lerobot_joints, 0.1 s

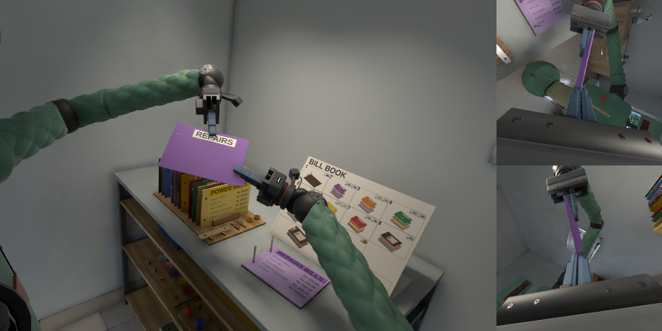R joints 63 31 -64 104 -12 52 -30, 658 106 296, -45 85 28, 41 47 -78, 1. L joints 86 58 -67 105 -38 90 19, 656 224 367, -41 -67 -62, -41 -47 78, 1. Torso joints 569. Base. Camera 139 -436 605, 67 65 -36, 72 -68 10
{"right_j1.pos": 62.5, "right_j2.pos": 31.5, "right_j3.pos": -64.5, "right_j4.pos": 104.0, "right_j5.pos": -11.9, "right_j6.pos": 51.7, "right_j7.pos": -29.7, "right_grip.pos": 1, "left_j1.pos": 86.1, "left_j2.pos": 57.9, "left_j3.pos": -66.7, "left_j4.pos": 105.4, "left_j5.pos": -37.8, "left_j6.pos": 90.2, "left_j7.pos": 19.1, "left_grip.pos": 1, "t1.pos": 568.7, "forward.pos": 0.0, "left.pos": 0.0, "turn_left.pos": 0.0}

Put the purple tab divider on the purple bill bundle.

{"right_j1.pos": 62.5, "right_j2.pos": 31.4, "right_j3.pos": -64.4, "right_j4.pos": 104.0, "right_j5.pos": -11.9, "right_j6.pos": 51.8, "right_j7.pos": -29.7, "right_grip.pos": 0, "left_j1.pos": 86.1, "left_j2.pos": 57.9, "left_j3.pos": -66.7, "left_j4.pos": 105.4, "left_j5.pos": -37.6, "left_j6.pos": 90.2, "left_j7.pos": 19.0, "left_grip.pos": 13, "t1.pos": 568.7, "forward.pos": 0.0, "left.pos": 0.0, "turn_left.pos": 0.0}
